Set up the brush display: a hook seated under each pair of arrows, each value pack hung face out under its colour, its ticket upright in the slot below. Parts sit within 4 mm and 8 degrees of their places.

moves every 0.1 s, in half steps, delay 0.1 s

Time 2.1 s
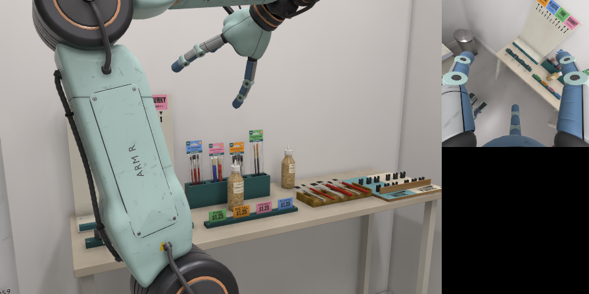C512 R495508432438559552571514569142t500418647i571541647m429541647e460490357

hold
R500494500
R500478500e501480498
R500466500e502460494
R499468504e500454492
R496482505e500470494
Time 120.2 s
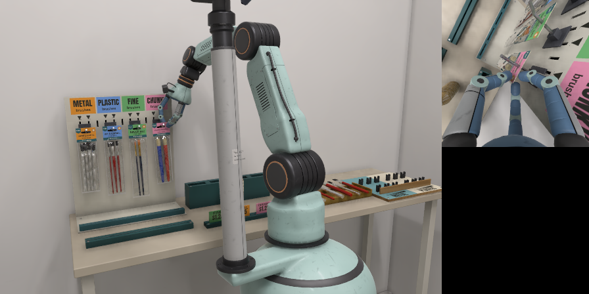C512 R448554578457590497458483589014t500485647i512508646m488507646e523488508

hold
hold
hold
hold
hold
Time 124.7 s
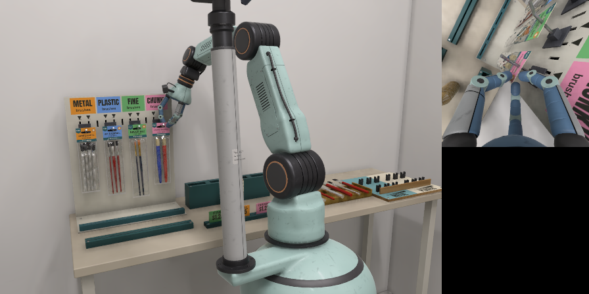C512 R448554578457590497458483589014t500485647i512508646m488507646e523488508

hold
hold
hold
hold
hold
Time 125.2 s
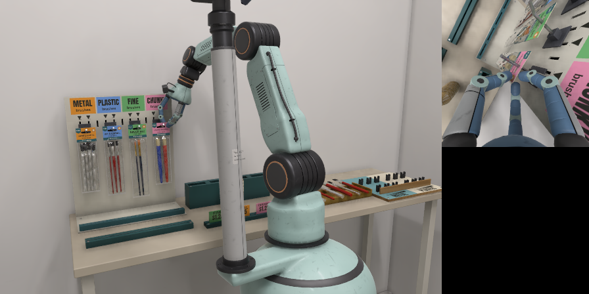C512 R448554578457590497458483589014t500485647i512508646m488507646e523488508

hold
hold
hold
hold
R508478502t500498500i503501500m497501500
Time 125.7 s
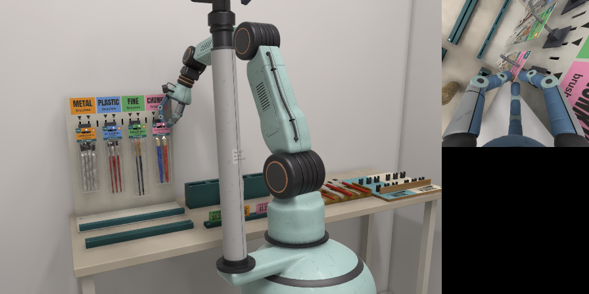C512 R448554578457590497458483589014t500485647i512508646m488507646e523488508

R517458499t500492500i507504500m492504500
R531458474498500501500m493504500
R542474444494500505500
R554500424493500508500
R560526424493498508500
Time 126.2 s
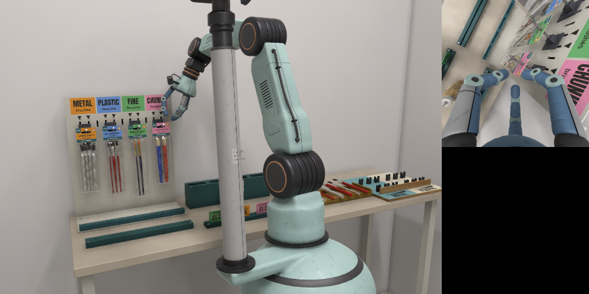C512 R456547570455589495458484589029t500477647i519511646m481511647e531483497

R561550435491498508500
R558568444491500508500
R558576451492500506500
R560578451492498506500
R558578451492498506500
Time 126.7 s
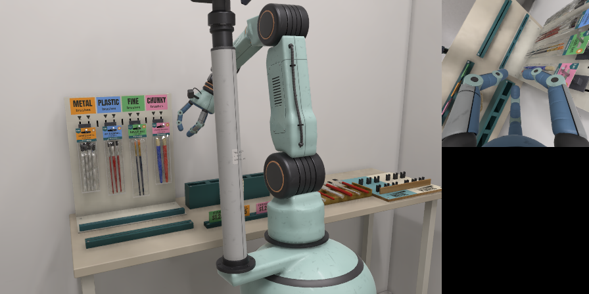C512 R474565552447584488459487590030t500477647i519512646m480511647e539480485

R558576452492500506500
R561576457492500506500
R567578465492498506500
R571580477492498506500
R573578492491498508500
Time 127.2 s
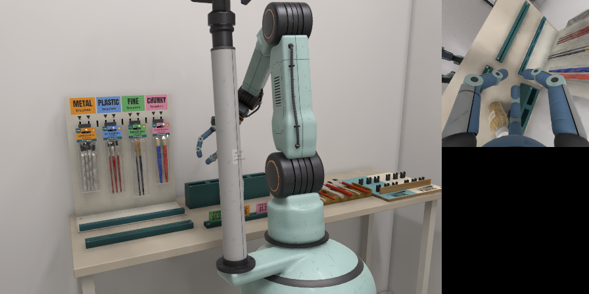C512 R489584541441579483459490591030t500477647i519512646m480511647e539480487

R577574508491498508500
R579572521492500506500
R579570528493500504500
R575566528494498505500
R562560524495498503500
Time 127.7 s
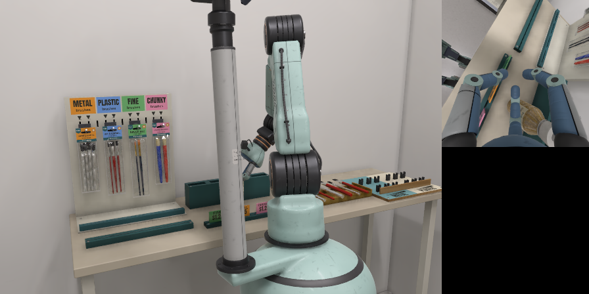C512 R510603545435572476459494591030t500477647i519512646m480511647e543488512

R544554519497500503500
R524544511
R509534505
R502518501
R500506500
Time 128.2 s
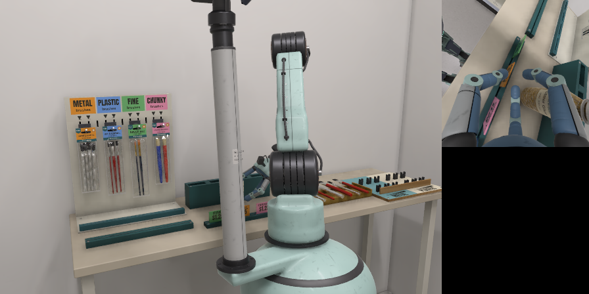C512 R518615548433570475459494591030t500477647i519512646m480511647e548494524

hold
hold
hold
R495510496t500505500i497498500m504498500
R492522493
R488534492498500499500t500505500i497498500m504497500
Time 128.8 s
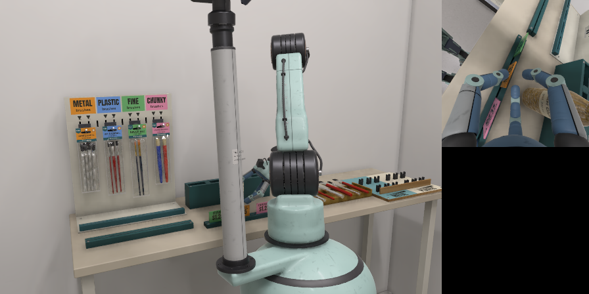C512 R517618547434570475459494591024t500481647i518511646m482510647e548495526

R488538492t500505500i496498500m504497500
R491530495t500505500i496498500m504497500
R494518498t500505500i496498500m505498500
R498508499t500505500i496497500m505498500
Rt500505500i496497500m505498500
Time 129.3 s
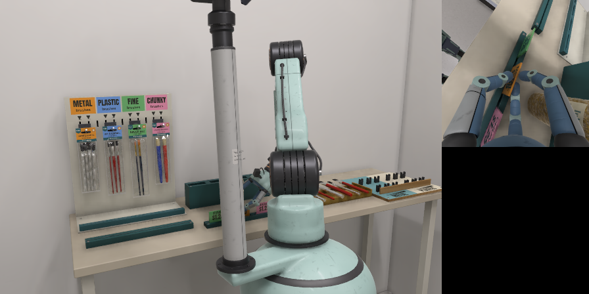C512 R515624546434570474459495591009t500489647i512507647m489507647e547499531

R500500500t500505500i496497500m505497500
Rt500500499i496497500m505497500
Rt500500499i495497499m500499499
Ri494496499
hold
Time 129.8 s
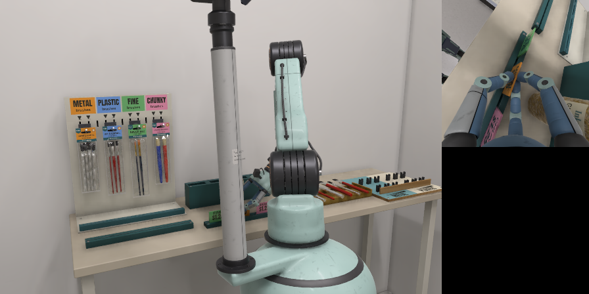C512 R515624546434570474459495591005t500488647i507505647m491506647e547499531

Rt500504498i496497497m506496497
Rt500511494i489493491m514492492
Rt500517491i482489486m520488487
Rt500518490i480488485m520488486
Ri481488486m520488486
hold
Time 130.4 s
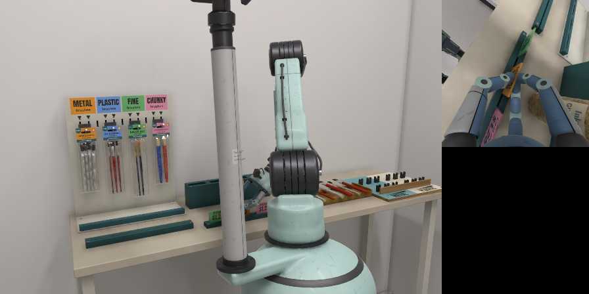C512 R515624546434570474459495591000t500490646i506504646m495504645e547499531

hold
R500488500
R500472500
R499454498
R493442496
R470444487
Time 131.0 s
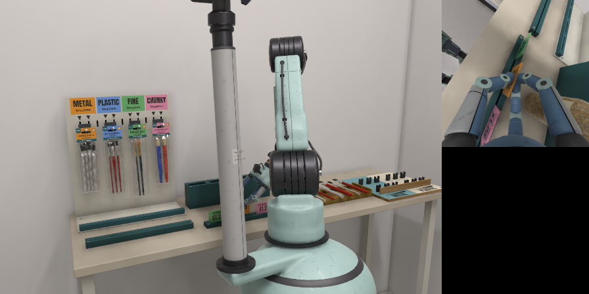C512 R515617546434571475459495591000t500490646i506504646m495504645e546493523

R441452474501500498500
R419472464502500499500
R409492461502500499500
R407500462
R404502465501500498500
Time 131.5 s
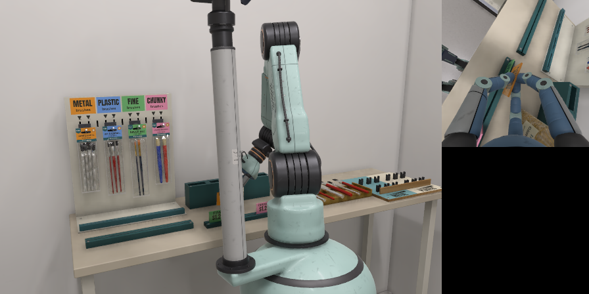C512 R496609538436573476459494591000t500490646i506504646m495504645e536487510

R403502469502500499500
R397502474
R397502480501500498500
R398502486
R398502493502500499500
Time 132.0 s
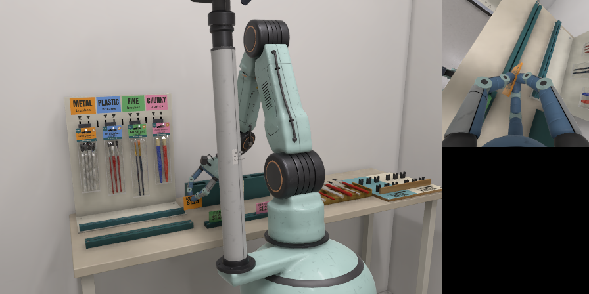C512 R469609531438575476459494591000t500490646i506504646m495504645e526487507

R397502497
R395502496
R395502496502502499500
R393502495
R395502496502500499500
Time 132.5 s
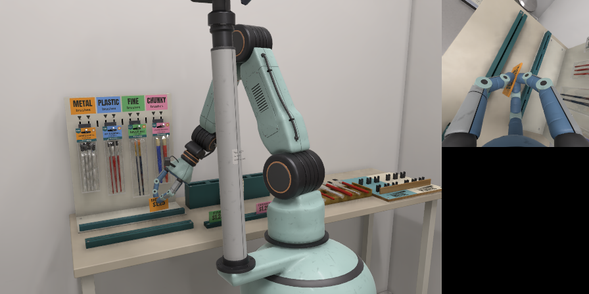C512 R441610530439576478459494591000t500490646i506504646m495504645e513491508

R397504497
R395504496502500499500
R395502496
R395502496502502499500
R402510498
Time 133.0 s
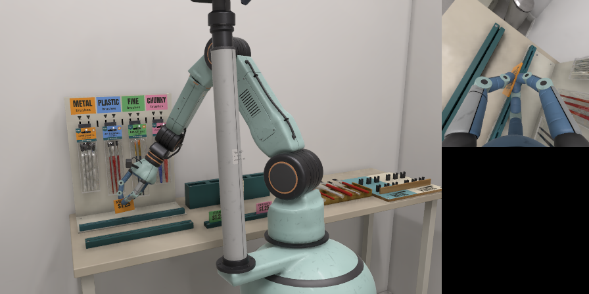C512 R412611529441578479458493591000t500490646i506504646m495504645e499499509

R412516501502500499500
R431524507
R449530510
R468528509
R481520507
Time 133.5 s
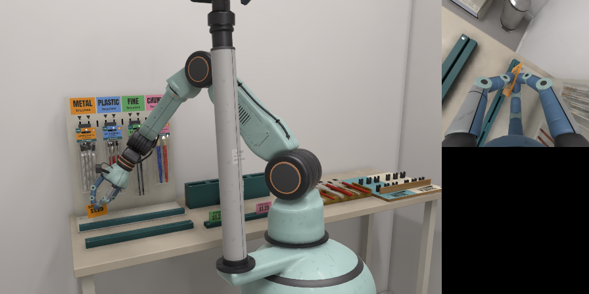C512 R393616530442579480458492591000t500490646i506504646m495504645e487510512

hold
hold
hold
hold
hold
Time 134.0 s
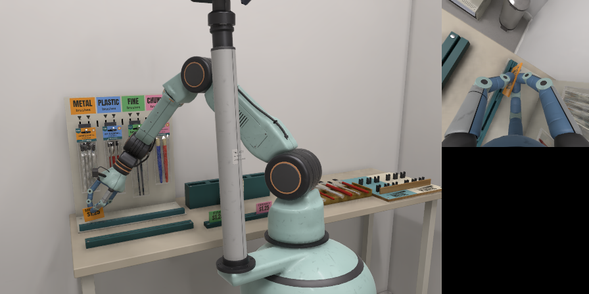C512 R392618530442579480458492591000t500490646i506504646m495504645e486511512

R504506499498500499500
R507510498
R504512499
R502510501
R500508500
R498506499
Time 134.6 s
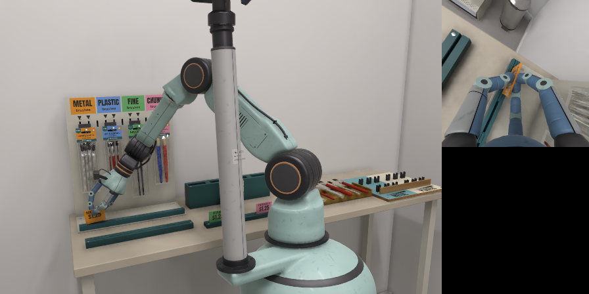C512 R393621530442579480458493591000t500490646i506504646m495504645e485512513

R496504499
R496504499
R500506500497500503500
R502508501496500505500
R503510503496500507500
